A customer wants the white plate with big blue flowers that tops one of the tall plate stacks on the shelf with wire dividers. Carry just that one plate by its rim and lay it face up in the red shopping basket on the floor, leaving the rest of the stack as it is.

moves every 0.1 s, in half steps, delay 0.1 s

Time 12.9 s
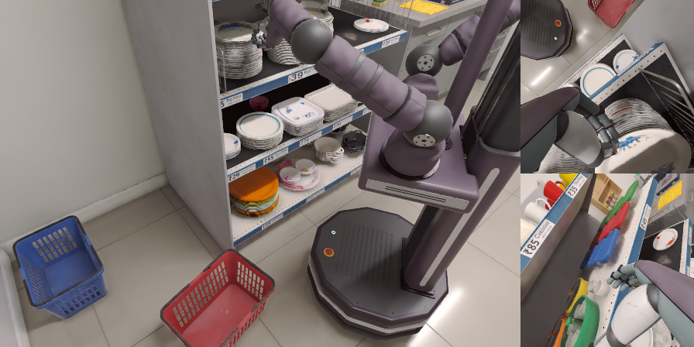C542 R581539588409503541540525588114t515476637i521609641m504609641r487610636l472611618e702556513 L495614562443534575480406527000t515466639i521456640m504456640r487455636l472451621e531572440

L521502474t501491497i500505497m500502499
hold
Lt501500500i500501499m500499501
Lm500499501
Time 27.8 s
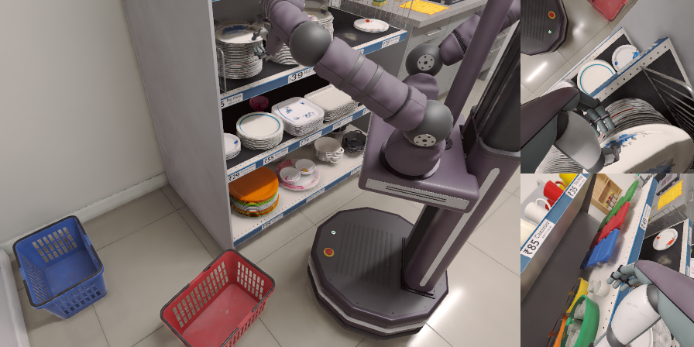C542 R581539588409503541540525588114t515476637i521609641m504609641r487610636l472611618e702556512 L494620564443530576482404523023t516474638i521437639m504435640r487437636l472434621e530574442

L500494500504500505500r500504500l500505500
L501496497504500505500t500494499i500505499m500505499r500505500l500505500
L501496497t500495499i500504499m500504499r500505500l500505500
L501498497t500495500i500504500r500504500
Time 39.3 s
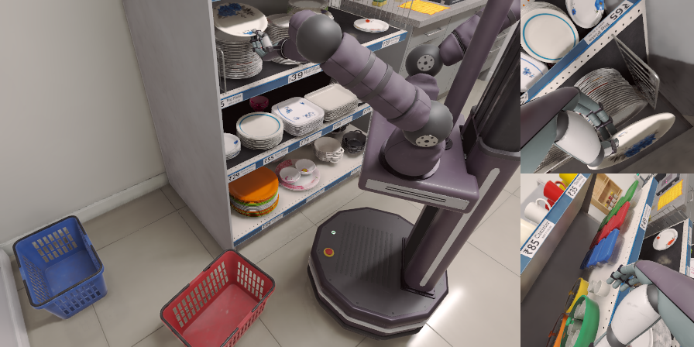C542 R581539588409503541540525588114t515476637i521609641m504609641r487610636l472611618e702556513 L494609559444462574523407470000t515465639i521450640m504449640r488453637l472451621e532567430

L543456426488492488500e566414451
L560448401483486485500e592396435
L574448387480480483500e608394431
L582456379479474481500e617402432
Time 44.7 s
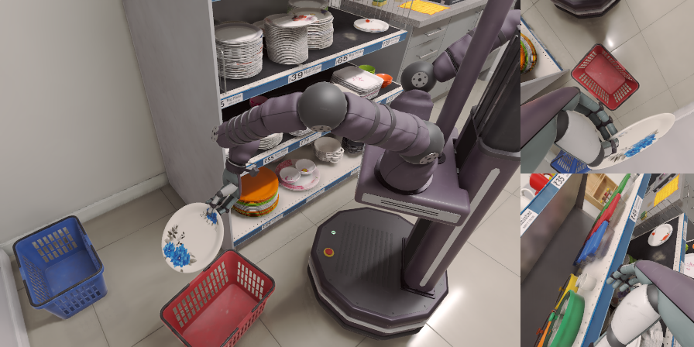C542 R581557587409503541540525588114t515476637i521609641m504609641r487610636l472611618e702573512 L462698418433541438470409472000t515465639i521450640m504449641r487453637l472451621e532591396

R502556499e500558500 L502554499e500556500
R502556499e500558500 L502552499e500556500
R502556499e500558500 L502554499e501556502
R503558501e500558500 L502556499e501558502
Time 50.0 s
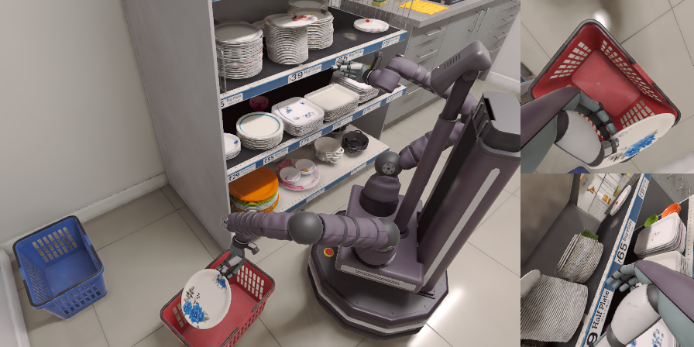C542 R581651587409503541540525588114t515476637i521609641m504609641r487610636l472611618e702669513 L462792417433541438470409472000t516465639i521450640m504449641r487453637l472451621e533686396

Lt500484495
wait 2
L497526499501500497500
L490570498504498494500
L487612495509498490500
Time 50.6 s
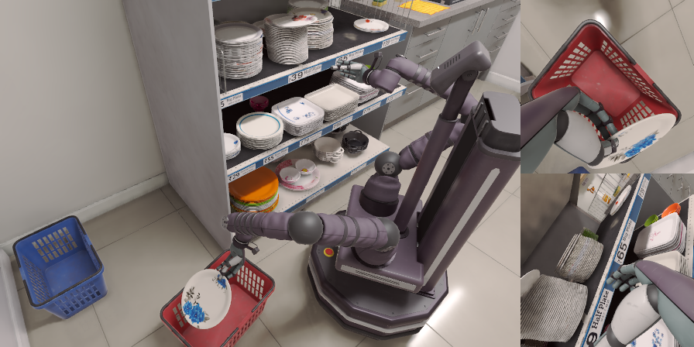C542 R581651587409503541540525588114t515476637i521609641m504609641r487610636l472611618e702669512 L462794418433542438470409472000t515464639i521450640m504449641r487453637l472451621e532689396

L484634494511498489500
L484638494512498488500
L485634495512498488500
L489628494512500488500
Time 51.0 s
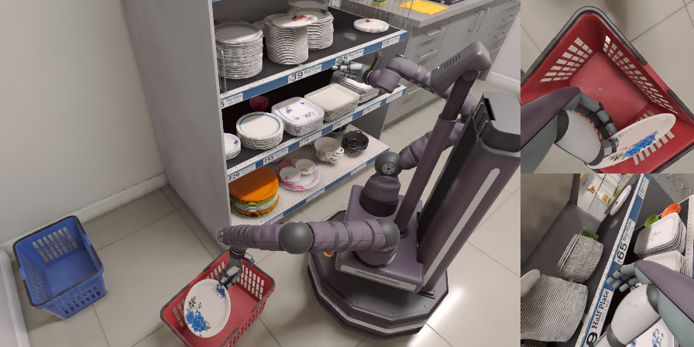C542 R581651587409503541540525588114t515476637i521609641m504609641r487610636l472611618e702669513 L460815417437549440464413466000t515464639i521450640m504449641r487453637l472451621e525704396

L490622491512500488500
L492616492511502489500
L492612492511500489500
L495610493509500490500
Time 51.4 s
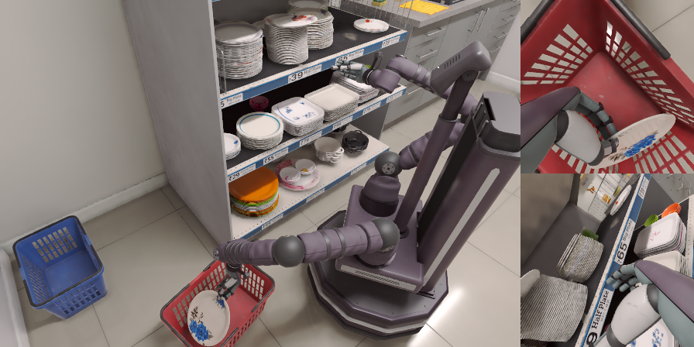C542 R581652587409503541540525588114t515476637i521609641m504609641r487610636l472611618e702669513 L458835416441557443459418460000t515464639i521450640m504449641r487453637l472451621e522720395

L497604497508500492500
L506596504510500492500
L515586515513502490500
L522580521516502487500
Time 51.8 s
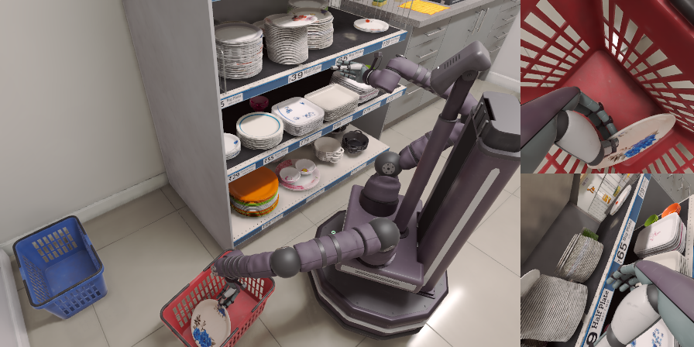C542 R581652587409503541540525588114t515476637i521609641m504609641r487610636l472611618e702669513 L458852416445563446454423456000t515464639i521450640m504449641r487453637l472451621e521734396

L525576522518500481500
L524572520519500479500
L520570517521500478500
L514564513523500477500i498512495r501503499
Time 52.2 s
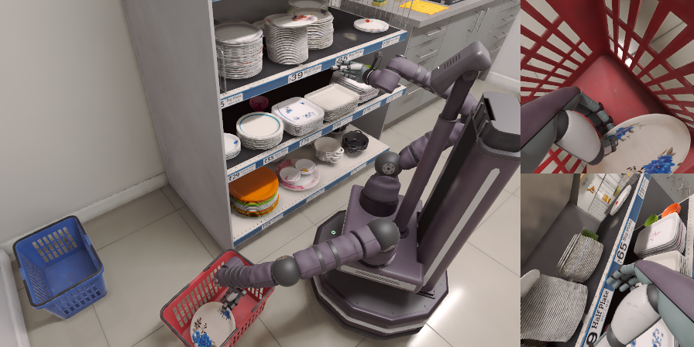C542 R581652587409503541540525588114t515476637i521609641m504609641r487610636l472611618e702669513 L462863419450572452448431450000t515462639i521449640m504449641r487452637l472451621e523743395

L510558509523500477500
L504550505521500478500
L502542499520500481500t501488495i499511494m500502499r501505498
L497532499520500481500t500494498i500505498m500501500r501503499
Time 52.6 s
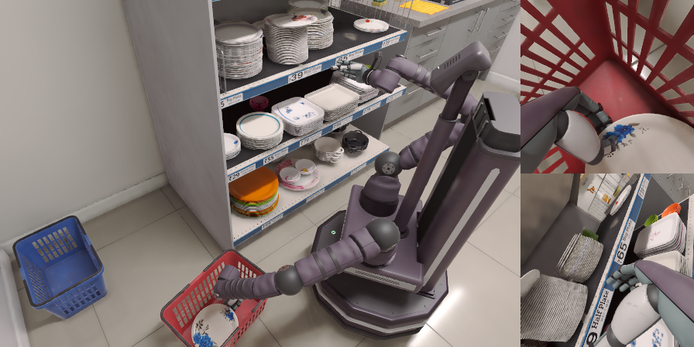C542 R581652587409503541540525588114t515476637i521609641m504609641r487610636l472611618e702669513 L464875421461584462439446442000t515462638i520449641m504449641r487451638l472451621e527759395

L497524497518500481500t500501500i501500500m500500499r500501500
L498516496515500485500t500503501i500498500m500498500r500498499l500497500
Lt500505500i499497499m500496499r500496500l500495500
Lt500512501i499492499m500492499r500488498l500486500
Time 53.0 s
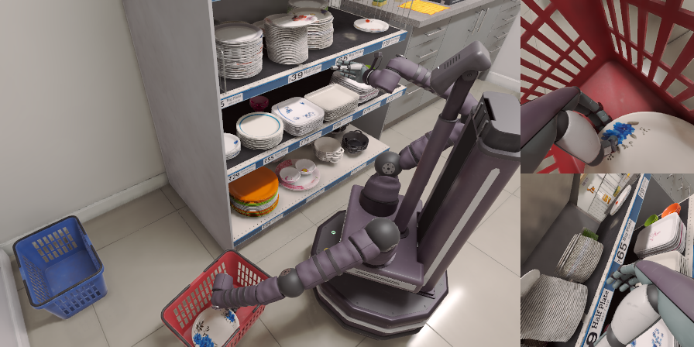C542 R581652587409503541540525588114t515476637i521609641m504609641r487610636l472611618e702669513 L464879421470591470434458438002t515463638i520446642m504447642r487448639l472449621e529766398

Lt500514501i500491499m500492499r500489497
Lt500509501i501493499m500495500r501494498
Li501496499m500499500r501500499
Li501501500m500501500
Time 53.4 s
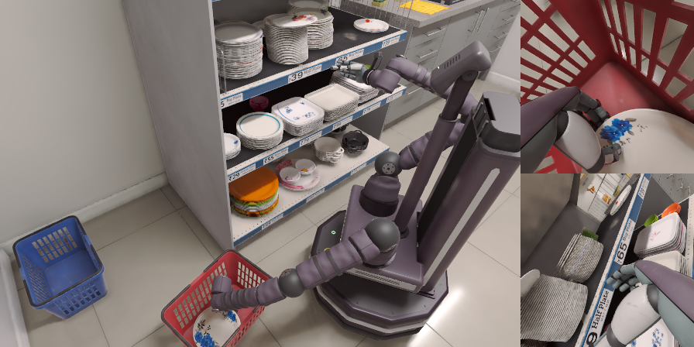C542 R581652587409503541540525588114t515476637i521609641m504609641r487610636l472611618e702669512 L464880421471591471434459437024t515477639i520436640m504438641r487437636l472437621e529767398

Li500503501r500502500
Li500504501
L499498503
Lr500502499
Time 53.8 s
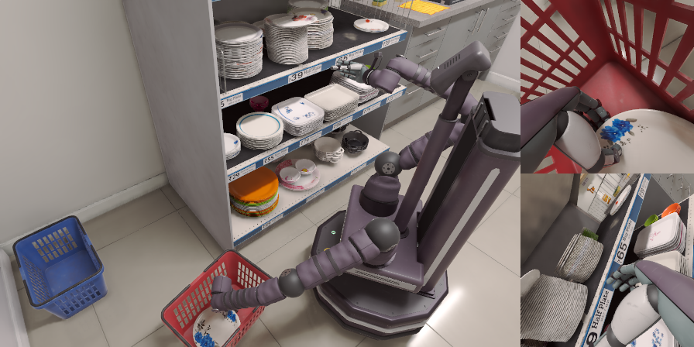C542 R581652587409503541540525588114t515476637i521609641m504609641r487610636l472611618e702669512 L464880421471591471434459437023t515477639i521438641m504439641r488438636l472436621e529767398

Lr500501499
hold
hold
L530496531513500490500t500503500i500497500m500497500r500497500l500497500
L557496554522500480500
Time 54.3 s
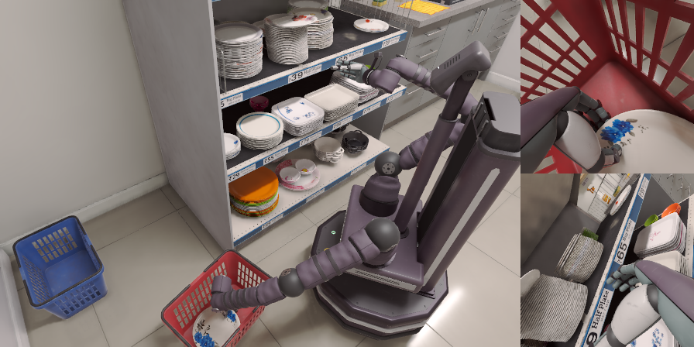C542 R581652587409503541540525588114t515476637i521609641m504609641r487610636l472611618e702669512 L464880422471591471434459437023t515477639i521440641m504439641r487439636l472436621e529767399

L557496554522500480500t500502500r500497500
hold
hold
L506498504
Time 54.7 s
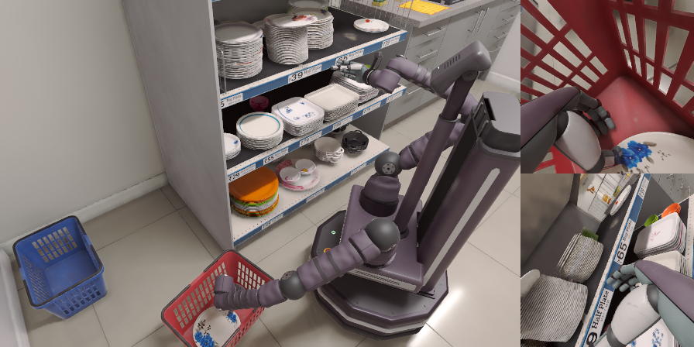C542 R581652587409503541540525588114t515476637i521609641m504609641r487610636l472611618e702669512 L472879429479596481431472434028t515480639i521437641m504437641r487436636l472433621e530768397

hold
hold
L502470499498500501500t500503500i500497500m500497500r500497500l500497500
L502440499497500503500t500506500i500494500m500494500r500495500l500494500
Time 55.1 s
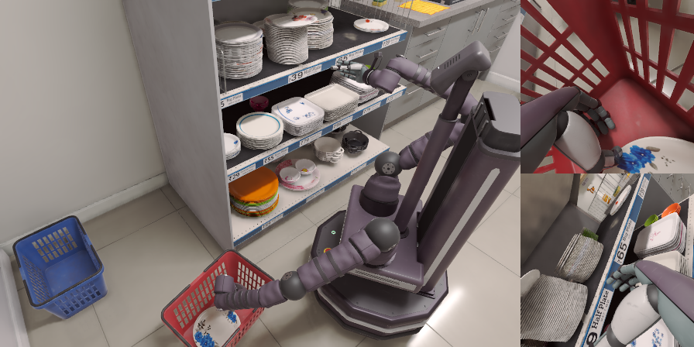C542 R581652587409503541540525588114t515476637i521609641m504609641r487610636l472611618e702669512 L473879430480596481431473433028t515480639i521437641m504437641r487435636l472433621e530768397

L495402493493500505500t500507500i500493500m500493500r500494500l500493500
L489378489490500508500
L486362487489500511500t500506500i500494500m500494500r500494500l500494500
L487358484489500511500
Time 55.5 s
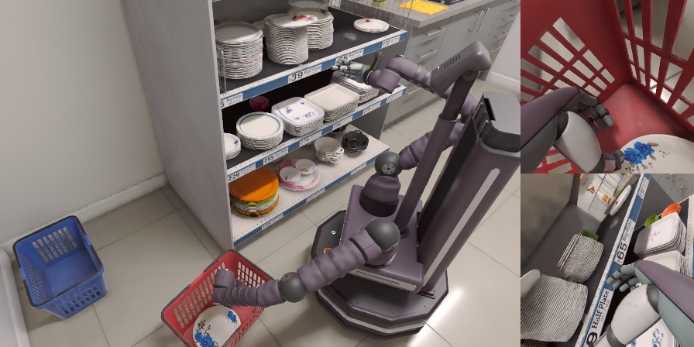C542 R581652587409503541540525588114t515476637i521609641m504609641r487610636l472611618e702669512 L472867429477595479431469434042t515486639i521429641m504429641r487429636l472426621e528757389

L488358488489498511500t500507500i500494500m500494500r500493500l500493500
L489358489489500511500t500506500i500495500m500495500r500494500l500494500
L490358491488500512500t500507500i500494500m500494500r500493500l500494500
L491358489488500512500t500506500i500494500m500494500r500495500l500495500e510394476
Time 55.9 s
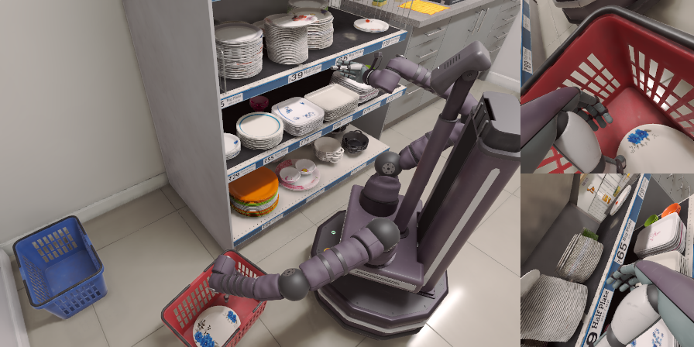C542 R581652587409503541540525588114t515476637i521609641m504609641r487610636l472611618e702669512 L470845427471592473434461436056t515494639i521422641m504422641r487421636l472418621e528739382

L491360489488500512500t500506500i500494500m500494500r500494500l500494500
L491360489488500512500t500505500i500494500m500494500r500495500l500494500
L489360489488500512500t500506500i500494500m500494500r500494500l500494499
L490366491488500512500
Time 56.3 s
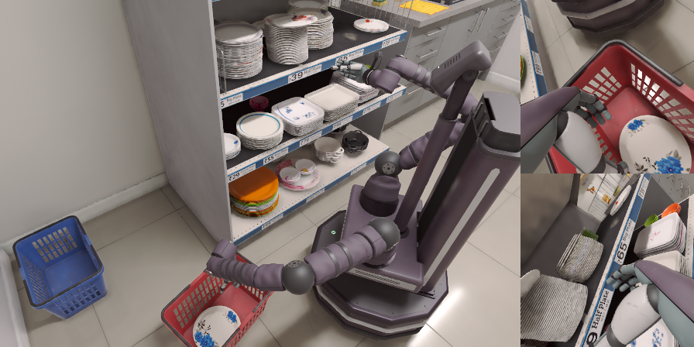C542 R581651587409503541540525588114t515476637i521609641m504609641r487610636l472611618e702669512 L468823424465588467437452439072t515501639i521415641m504415641r487414636l472411621e529722379

L493402494l500498500
hold
hold
hold
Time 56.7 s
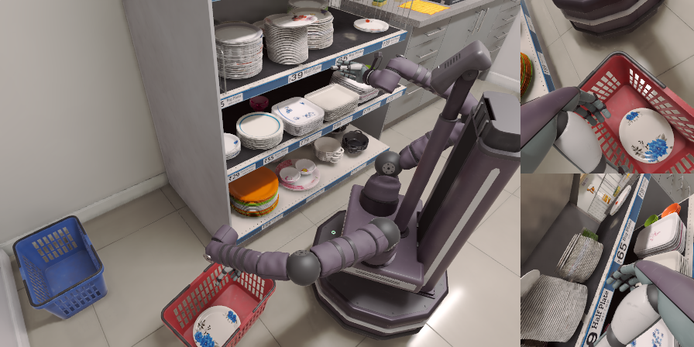C542 R581652587409503541540525588114t515476637i521609641m504609641r487610636l472611618e702669512 L466805423461584463439446442080t515505639i521411641m504411641r487410636l472407621e532709378

L500496500
hold
hold
hold
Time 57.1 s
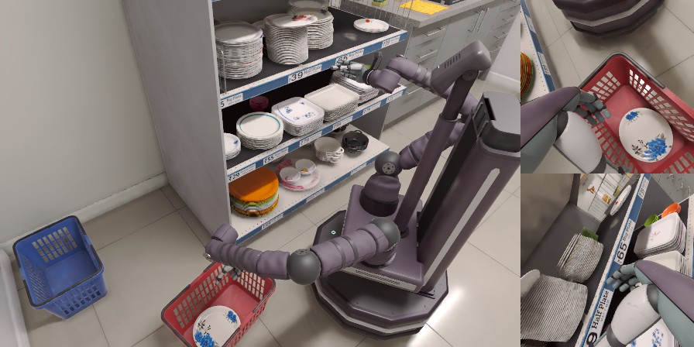C542 R581652587409503541540525588114t515476637i521609641m504609641r487610636l472611618e702669512 L466805423461584463439446442080t515505639i521411641m504411641r487410636l472407621e532709378

hold
hold
hold
hold
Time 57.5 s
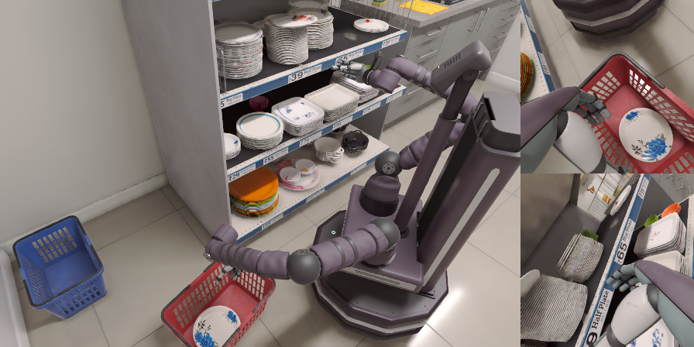C542 R581652587409503541540525588114t515476637i521609641m504609641r487610636l472611618e702669512 L466805423461584463439446442080t515505639i521411641m504411641r487410636l472407621e532709378

hold
hold
hold
hold
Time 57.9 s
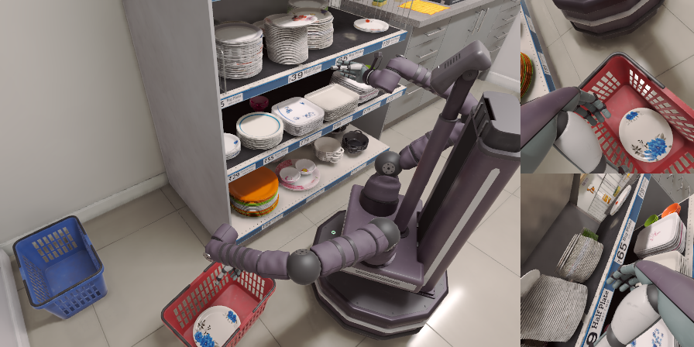C542 R581652587409503541540525588114t515476637i521609641m504609641r487610636l472611618e702669512 L466805423461584463439446442080t515505639i521411641m504411641r487410636l472407621e532709378

done
